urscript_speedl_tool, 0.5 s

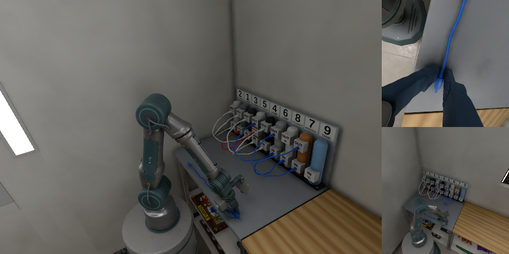R 96 855 702, 26 96 14, 84 -29 45, 16. Base. Camera 867, -6 48 88, 99 13 0

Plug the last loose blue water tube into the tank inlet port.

speedl(in_tool([0.001, -0.003, 0.007, 0.01, 0.00, 0.00]), a=5)
rq_move(227)
set_base([0.000, 0.000, 0.000])
